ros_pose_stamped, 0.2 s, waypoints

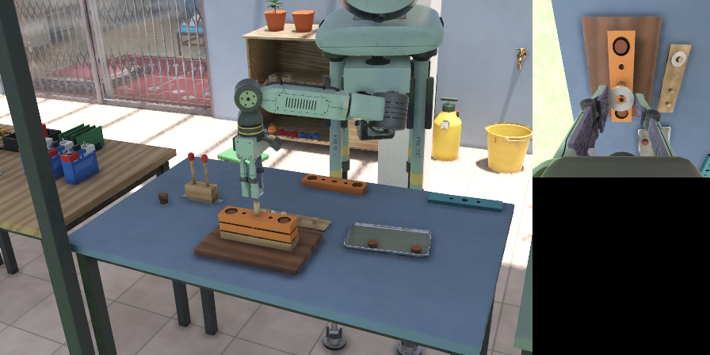R 674 -289 184, 0 0 -100, -98 22 0, 40. Base. Camera 1984 62 826, -88 -22 -42, -21 98 -6
pose: {position: {x: 0.6742, y: -0.2890, z: 0.1837}, orientation: {x: -0.624, y: 0.782, z: 0.000, w: 0.002}}
gripper: {position: 0.0397}
base: {forward: 0.0000, left: 0.0000, turn_left: 0.000}

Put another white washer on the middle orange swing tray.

pose: {position: {x: 0.6738, y: -0.2886, z: 0.1806}, orientation: {x: -0.624, y: 0.782, z: 0.001, w: 0.002}}
gripper: {position: 0.0363}
base: {forward: -0.0001, left: -0.0001, turn_left: 0.000}
